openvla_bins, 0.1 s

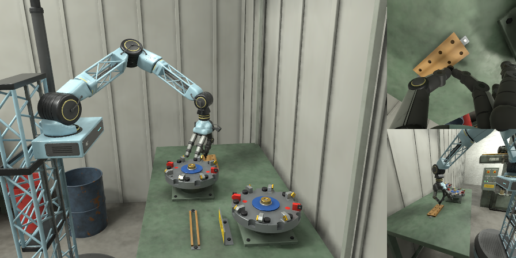R 63 116 1758, 4 95 31, -64 26 -72, 0, tips 0 -12 176, 30 114 166, 0 10 178, -30 114 166. Base. Camera 1595, -3 -95 -31

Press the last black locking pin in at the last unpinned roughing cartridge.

122 115 112 128 132 129 0 128 128 128 128 126 129 128 128 128 128 126 129 128 128 128
